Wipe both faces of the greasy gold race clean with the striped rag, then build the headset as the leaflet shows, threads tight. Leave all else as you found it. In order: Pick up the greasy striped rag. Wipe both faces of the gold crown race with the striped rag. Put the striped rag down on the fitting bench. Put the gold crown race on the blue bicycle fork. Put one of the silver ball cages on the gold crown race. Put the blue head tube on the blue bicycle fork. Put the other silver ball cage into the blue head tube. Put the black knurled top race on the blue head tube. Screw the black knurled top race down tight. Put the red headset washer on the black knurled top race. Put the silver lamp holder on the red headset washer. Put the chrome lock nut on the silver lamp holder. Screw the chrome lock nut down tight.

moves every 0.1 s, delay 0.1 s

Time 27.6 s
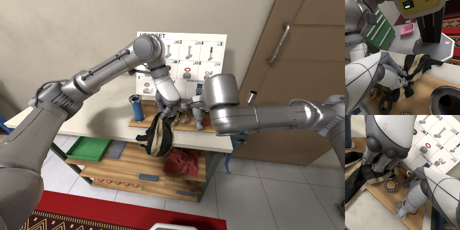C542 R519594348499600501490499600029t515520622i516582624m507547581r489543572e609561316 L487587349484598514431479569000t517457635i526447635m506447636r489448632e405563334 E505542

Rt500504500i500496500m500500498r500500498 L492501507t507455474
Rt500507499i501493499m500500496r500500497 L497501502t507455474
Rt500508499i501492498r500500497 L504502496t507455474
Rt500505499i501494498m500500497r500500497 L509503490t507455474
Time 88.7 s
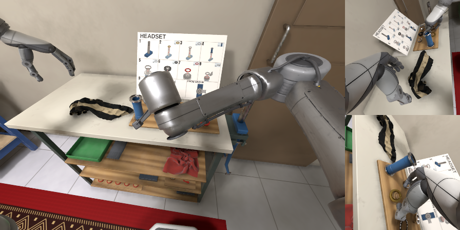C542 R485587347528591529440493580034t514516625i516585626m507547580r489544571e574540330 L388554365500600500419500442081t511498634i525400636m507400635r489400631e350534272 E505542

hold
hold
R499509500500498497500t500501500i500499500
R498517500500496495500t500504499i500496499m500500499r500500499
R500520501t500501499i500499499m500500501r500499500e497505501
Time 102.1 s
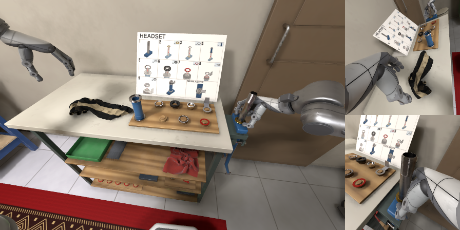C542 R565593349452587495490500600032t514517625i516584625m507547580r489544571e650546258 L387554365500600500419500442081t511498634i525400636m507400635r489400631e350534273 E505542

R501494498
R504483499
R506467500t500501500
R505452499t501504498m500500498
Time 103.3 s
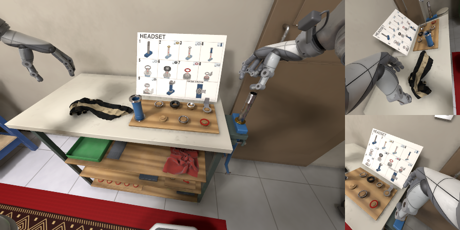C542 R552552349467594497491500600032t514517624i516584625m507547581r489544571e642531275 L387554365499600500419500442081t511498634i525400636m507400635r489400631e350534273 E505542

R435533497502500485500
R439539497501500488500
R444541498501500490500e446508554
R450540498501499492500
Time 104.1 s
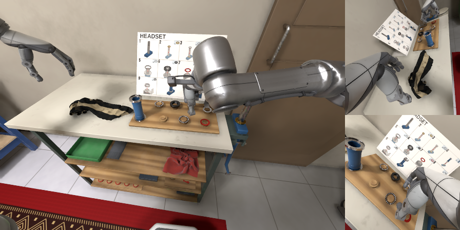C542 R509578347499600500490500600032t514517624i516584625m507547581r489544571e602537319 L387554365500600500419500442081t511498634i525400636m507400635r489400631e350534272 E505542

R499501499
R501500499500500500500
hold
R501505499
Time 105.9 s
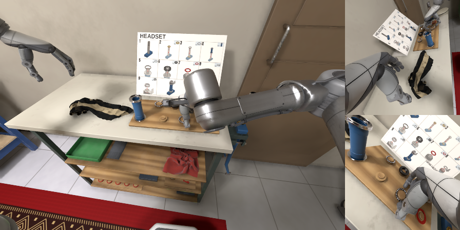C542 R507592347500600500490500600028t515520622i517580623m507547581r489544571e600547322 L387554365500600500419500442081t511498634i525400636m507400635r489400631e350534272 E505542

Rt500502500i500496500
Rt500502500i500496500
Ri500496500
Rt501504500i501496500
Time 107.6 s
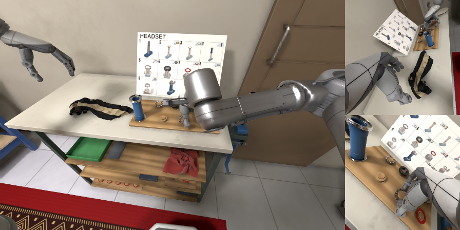C542 R507592347500600500490500600020t515524622i517573623m507547571r489546563e600547322 L387554365500600500419500442081t511498634i525400636m507400635r489400631e350534272 E505542

hold
Rt501510498m500501498r500501498
hold
R500501499
R500499499
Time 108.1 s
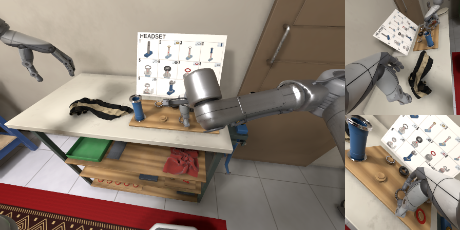C542 R508592348500600500490500600021t515524622i518573623m507549568r489547561e600547322 L387554365500600500419500442081t511498634i525400636m507400635r489400631e350534272 E505542

R501498499
R501496499
R501495499
R502489499
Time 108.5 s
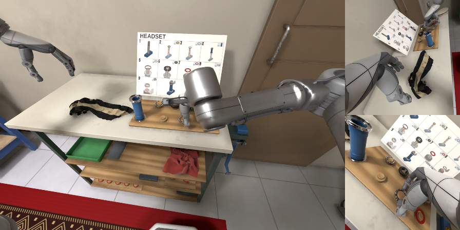C542 R507591347500600500490500600021t515524622i518573624m507549568r489547561e600546322 L387554365500600500419500442081t511498634i525400636m507400635r489400631e350534272 E505542

R504481499
R513470499e512476491
R527461500e524471482
R540455500e536469472
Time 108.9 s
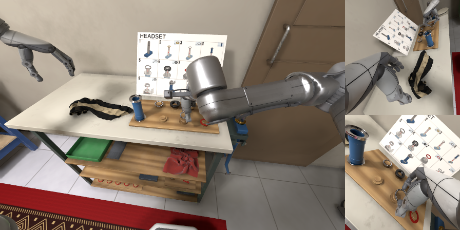C542 R510584347500600500490500600021t515524622i518573624m507549568r489547561e602541320 L387554365500600500419500442081t511498634i525400636m507400635r489400631e350534272 E505542

R547451500
R549451500
R551453500
R554461500
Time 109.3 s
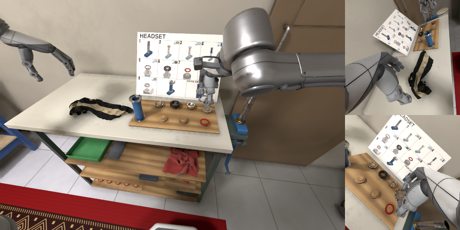C542 R527564348500600500490500600021t515524622i518573624m507549568r489547561e617529307 L387554365500600500419500442081t511498634i525400636m507400635r489400631e350534272 E505542

R558471500
R559482500
R558491501
R550496500
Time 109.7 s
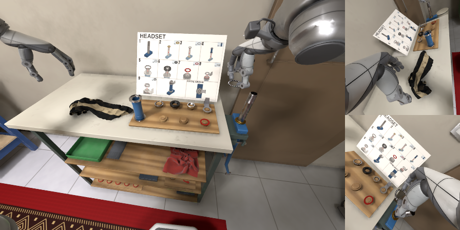C542 R550551349500600500490500600021t515524622i518573624m507549568r489547561e633524289 L387554365500600500419500442081t511498634i525400636m507400635r489400631e350534272 E505542

R538499500e516499470
R523500500
R510500499
R502501499
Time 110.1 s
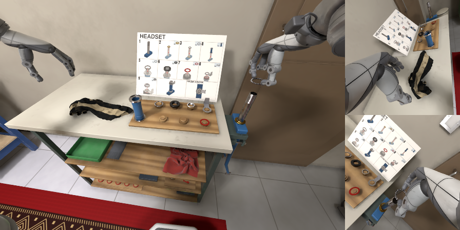C542 R566550349500600500490500600021t515524622i518573624m507549568r489547561e640525275 L387554365500600500419500442081t511498634i525400636m507400635r489400631e350534273 E505542

hold
hold
R501505499
R501510498
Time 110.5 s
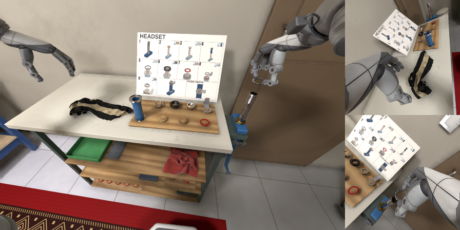C542 R566550349500600500490500600021t515524622i518573624m507549568r489547561e640525275 L387554365500600500419500442081t511498634i525400636m507400635r489400631e350534272 E505542

R501516498
R501520499
R501522499500500501500
R501521499500500503500
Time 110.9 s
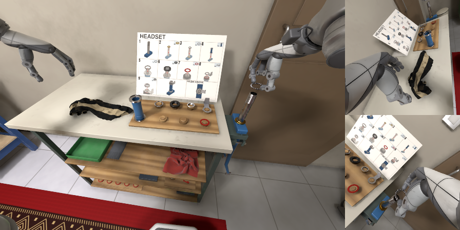C542 R566557349500600500490500600021t515524622i518573624m507549568r489547561e642528274 L387554365500600500419500442081t511498634i525400636m507400635r489400631e350534272 E505542

R502518499500500507500
R503515499499500510500
R503513499499500514500
R503511499499500516500
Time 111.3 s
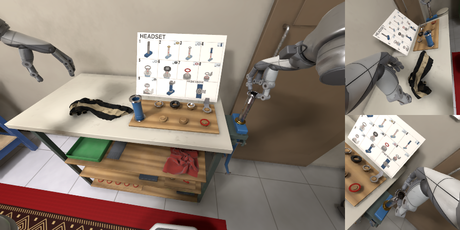C542 R566563349492600499490500600021t515524622i518573624m507549568r489547561e644530271 L387554365500600500419500442081t511498634i525400636m507400635r489400631e350534272 E505542

R503510499498500517500
R504510499499500517500
R504512500499500517500
R503515499499500515500
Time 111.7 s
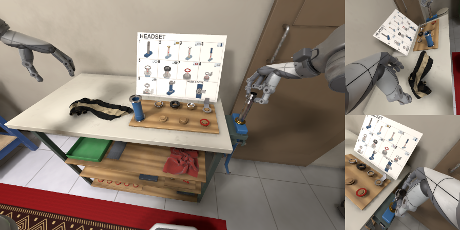C542 R567567349467594497490500600021t515524622i518573624m507549568r489547561e648533260 L387554365500600500419500442081t511498634i525400636m507400635r489400631e350534272 E505542

R502520499499500509500
R501526499
R500530499
R500533499
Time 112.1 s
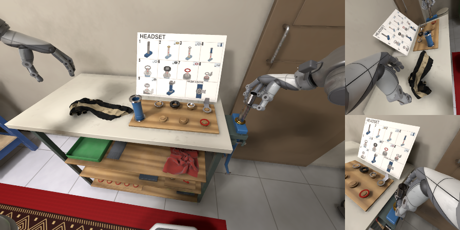C542 R567576349457590495490500599021t515524622i518573624m507549568r489547561e649537258 L387554365500600500419500442081t511498634i525400636m507400635r489400631e350534273 E505542

R501532499e502511501
R501530498e502509500
R501523498t503510498i500491497m500500499
R501517498
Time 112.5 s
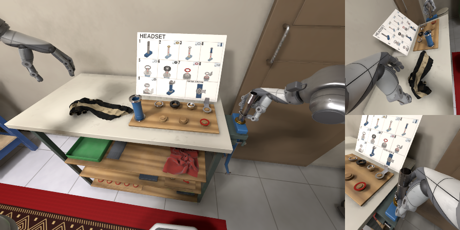C542 R567588349457590495490500599021t515524622i518573624m507549568r489547561e650540258 L387554365500600500419500442081t511498634i525400636m507400635r489400631e350534273 E505542

R502511499
R501508499
R499505499
R498504498
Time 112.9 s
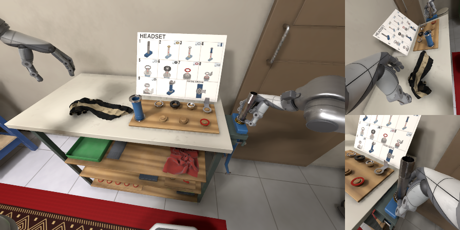C542 R567592349457590495490500599020t515524622i517574624m507549567r489547561e650542258 L387554365500600500419500442081t511498634i525400636m507400635r489400631e350534273 E505542

R497503498
hold
R500503497
R502503497
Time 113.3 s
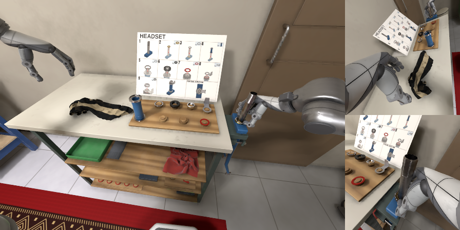C542 R566593349457590495490500600020t515525622i517574624m507549567r489547561e650543258 L387554365500600500419500442081t511498634i525400636m507400635r489400631e350534273 E505542

R504503498
R504503500
R502503501
R501503501
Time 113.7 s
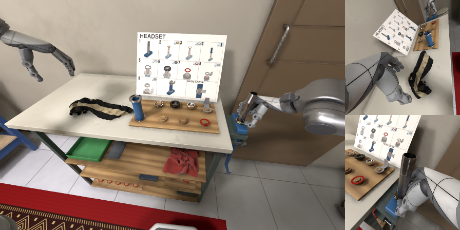C542 R567593349457590496490500599020t515525622i517574624m507549567r489547561e650542258 L387554365500600500419500442081t511498634i525400636m507400635r489400631e350534273 E505542

hold
hold
R501501499
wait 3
R500501499
hold
hold
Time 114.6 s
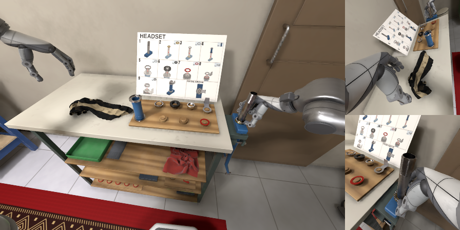C542 R567593349457590495490500600020t515525622i517574624m507549567r489547561e650543258 L387554365500600500419500442081t511498634i525400636m507400635r489400631e350534273 E505542

hold
Rt502507498i501492497
Rt500502499i500498499
R501502500t500499500i500501500
hold
Rt500499500i500502500
Rt500498500
Rt499496500i499504500
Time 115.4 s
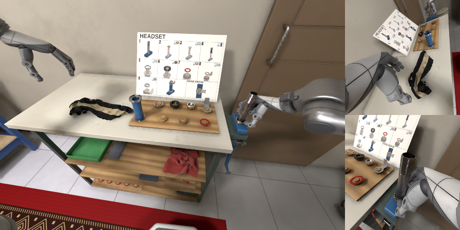C542 R567593349457590495490500600022t515524622i517575624m507549567r489547561e650543258 L387554365500600500419500442081t511498634i525400636m507400635r489400631e350534273 E505542

R500501499t499493502i499508500m500499504r500498503
Ri499508501m500498507r500497507
Rt499497501m500499509r500497507
Rm500499508r500499506
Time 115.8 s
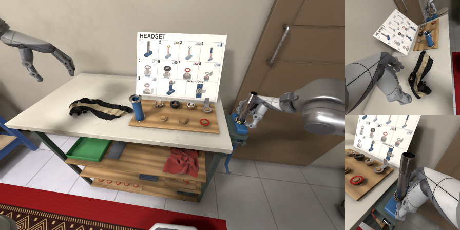C542 R567594349457590495490500600032t514517624i516584625m507547574r489544567e650543258 L387554365500600500419500442081t511498634i525400636m507400635r489400631e350534273 E505542

Rm500500505r500500504
Rm500500503r500500503
hold
R500500499
R500499499m500500501
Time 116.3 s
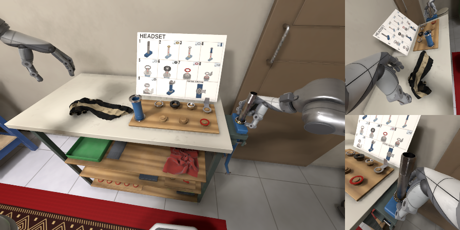C542 R567594349457590495490500600032t514517624i516584625m507547580r489544571e650543258 L387554365500600500419500442081t511498634i525400636m507400635r489400631e350534273 E505542

R501496499
R504487499
R506476500
R506461500
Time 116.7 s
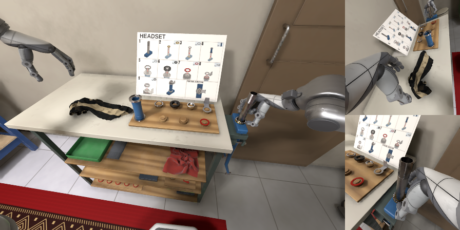C542 R568588349457590495490500600032t514517624i516584625m507547580r489544571e650540257 L387554365500600500419500442081t511498634i525400636m507400635r489400631e350534273 E505542

R504449500
R502440499
R500437499
R500440499
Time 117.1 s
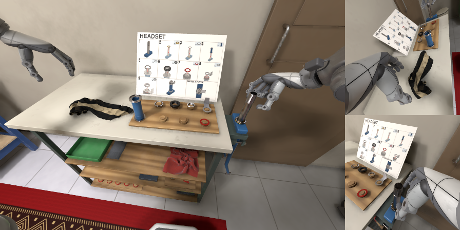C542 R569565349457590496490500600032t514517624i516584625m507547580r489544571e649531256 L387554365500600500419500442081t511498634i525400636m507400635r489400631e350534273 E505542

R500448499500500501500
R500461499
R500474499
R500488499
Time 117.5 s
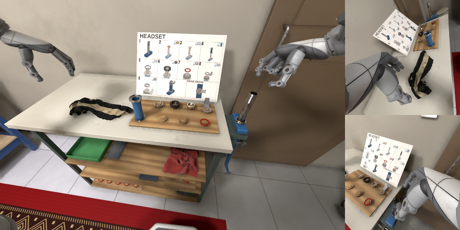C542 R569548349456590496490500600032t514517624i516584625m507547580r489544571e647528258 L387554365500600500419500442081t511498634i525400636m507400635r489400631e350534273 E505542

R500496499
hold
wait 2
Rt499498503i501504504m499500505
Rt498490509i503514510m499503524
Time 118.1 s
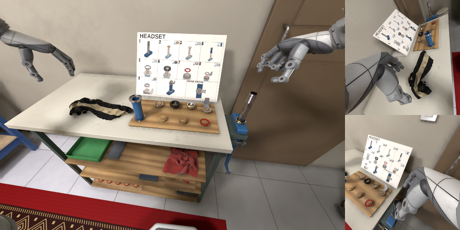C542 R569547349456590496490500600032t514517624i516584625m507547580r489544571e647527258 L387554365500600500419500442081t511498634i525400636m507400635r489400631e350534273 E505542

Rt496480510i507522510m498527546
Rt496476506i507521506m500552547
Ri506510501m501561529
Ri503506500m502538509
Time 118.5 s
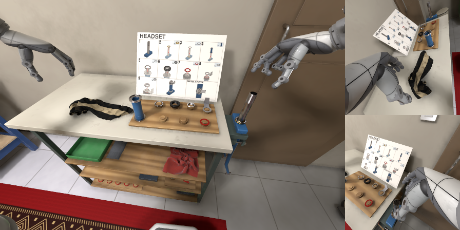C542 R569547349456590496490500600085t509495634i523609635m505582632r489544571e647527258 L387554365500600500419500442081t511498634i525400636m507400635r489400631e350534273 E505542

Rm501520500
hold
R498501499500500499500t501503501i501497501m500497500
R487502499501500496500t501507500i501494500m500490500
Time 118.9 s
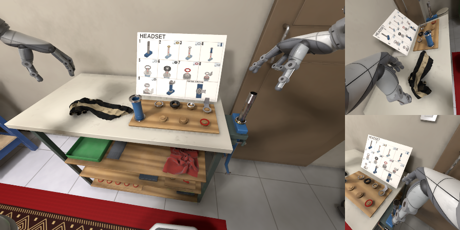C542 R569547349456590496490500600104t509490633i525611635m507612635r489544571e647527258 L387554365500600500419500442081t511498634i525400636m507400635r489400631e350534273 E505542

R472503500501500492500t502510500i500491500m500487500e492498528
R455504500501500488500t502511500i500491499m500488500
R442505500501500485500t502510500i500491499m500494500
R433506501501500485500t501505500i500491500m500495500
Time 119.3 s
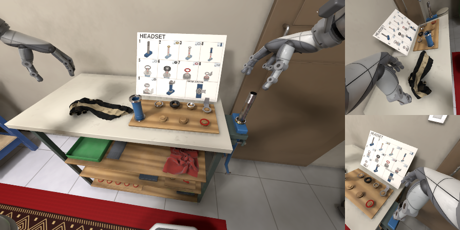C542 R559548350465594496490500600083t510501634i525602635m506599635r489544571e644527268 L387554365499600500419500442081t511498634i525400636m507400635r489400631e350534273 E505542

R429507501502500487500t501505500i500494500m500496500
R428507501502500490500t500502500i500498500m500499500
R428508501501500493500t500507500i500497500m500497500r500500499e441488561
R429509502500500495500t500501500i500498500m500499500r500500501e437488553
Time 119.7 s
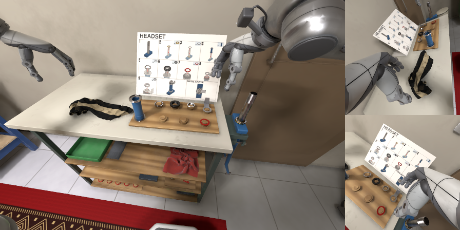C542 R528551350485599499491500600070t512508634i526594635m506594635r489544571e619523303 L387554365499600500419500442081t511498634i525400636m507400635r489400631e350534272 E505542

R430509502501500495500t500503500i500497500m500498500r500500501e434488546
R430509502501500496500t500499500i500500501r500500501
R430508502501499496500i500501500
R431509502501499496500i500501500
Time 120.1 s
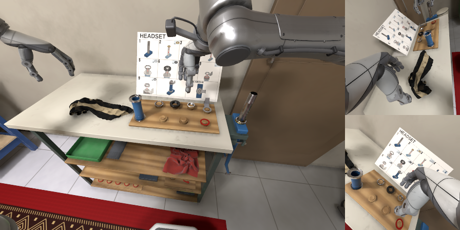C542 R499554351492600499491501600065t512510634i525592636m506592635r489544572e591519320 L387554365500600500419500442081t511498634i525400636m507400635r489400631e350534272 E505542

R432508502501500496500
R436508502501500497500
R444507501501500497500
R458506501e455496502
